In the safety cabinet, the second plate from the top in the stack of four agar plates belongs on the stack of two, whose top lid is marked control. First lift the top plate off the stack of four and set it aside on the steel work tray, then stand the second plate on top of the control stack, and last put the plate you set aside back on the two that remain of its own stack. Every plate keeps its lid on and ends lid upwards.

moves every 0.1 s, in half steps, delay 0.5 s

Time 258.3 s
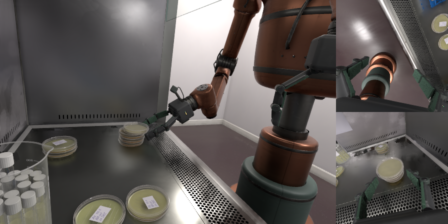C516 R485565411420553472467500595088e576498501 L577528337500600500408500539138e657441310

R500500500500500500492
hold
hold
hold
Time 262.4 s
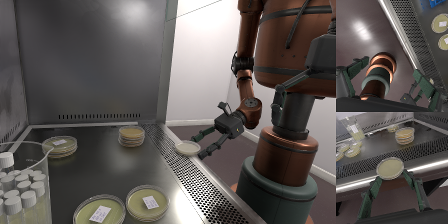C516 R533575403423556469463500593074e598496499 L577528337500600500408500539138e657441310

hold
hold
hold
hold
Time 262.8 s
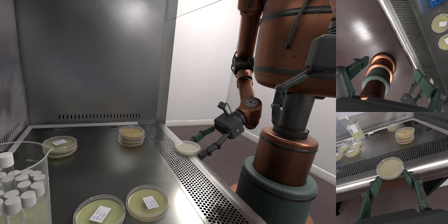C516 R533575403423556469463500593074e598496499 L577528337500600500408500539138e657441310

hold
R499502498
R497502499499500498500
R496502498
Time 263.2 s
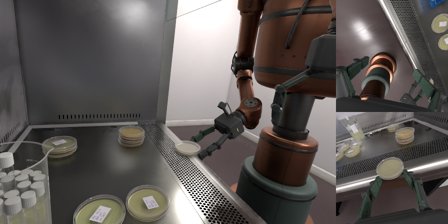C516 R533575403423556469463500593074e598496499 L577528337500600500408500539138e657441310

hold
R500500500500500500500
hold
hold
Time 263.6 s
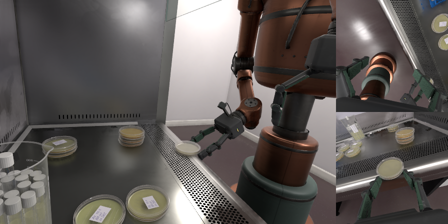C516 R533575403423556469463500593074e598496499 L577528337500600500408500539138e657441310

hold
hold
hold
R500500500498500501531
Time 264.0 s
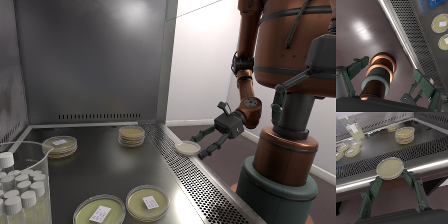C516 R533575403423556469463500593074e598496499 L577528337500600500408500539138e657441310

hold
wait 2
R500500500
hold
hold
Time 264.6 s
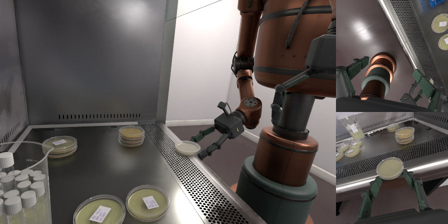C516 R533575403423556469463500593075e598496499 L577528337500600500408500539138e657441310

hold
hold
R495490499501500497500
R487480494503500494500
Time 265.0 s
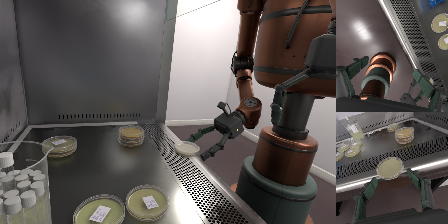C516 R533575403423556469463501593103e597496499 L577528337500600500408500539138e657441310

R472476488503502489500
R462480483504502486500
R461486486505500488500
R472490488
R484494493502500496500
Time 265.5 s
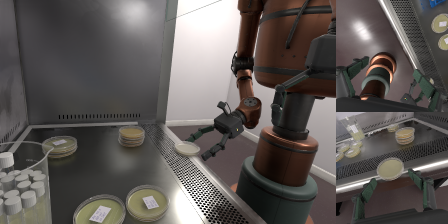C516 R532575403424557469462500593106e597496499 L577528337500600500408500539138e657441310

R494498497
hold
hold
hold
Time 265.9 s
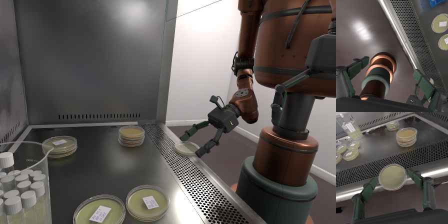C516 R526571400428563471463501593106e598497497 L577528337500600500408500539138e657441310

R500500500500500500483
hold
hold
hold
hold
